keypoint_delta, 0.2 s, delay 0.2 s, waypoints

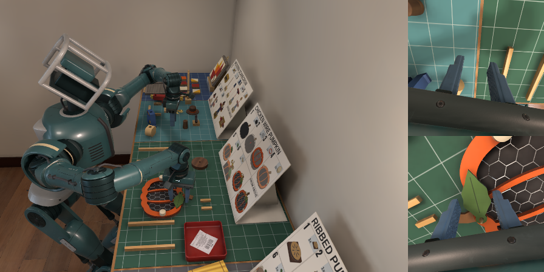R -60 835 834, 0 100 0, -99 0 14, 49. L -116 753 1252, -1 100 -1, -7 -1 -100, 36. Base. Camera 863, 2 55 83, 100 -4 0

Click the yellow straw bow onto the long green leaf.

R481462491500500501500500500 L499501556529501508469500496 B499500500
